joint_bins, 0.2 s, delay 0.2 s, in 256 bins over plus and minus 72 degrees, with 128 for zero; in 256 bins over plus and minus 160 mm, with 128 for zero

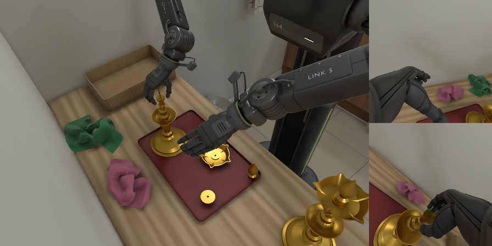R joints 105 45 -124 116 47 -60 93, 529 -174 1085, 1 0 -100, 100 -9 1, 37, tips 12 14 104, 17 65 105, 3 63 105, -10 63 102, -23 65 92. L joints -56 144 38 110 35 -16 141, 572 80 1178, 6 -64 -77, -100 -9 0, 81, tips 13 10 103, 18 -89 104, 3 -89 105, -11 -90 102, -24 -88 86. Torso joints 882. Base. Camera 815 432 1696, -34 -57 -75, -80 59 -8

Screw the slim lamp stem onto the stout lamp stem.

128 128 128 128 128 128 128 86 128 130 128 128 126 128 128 126 128 128 126 128 128 126 128 128 128 128 128 128 128 128 255 128 128 128 128 128 128 128 128 128 128 128 128 128 128 128 128 128 128 128
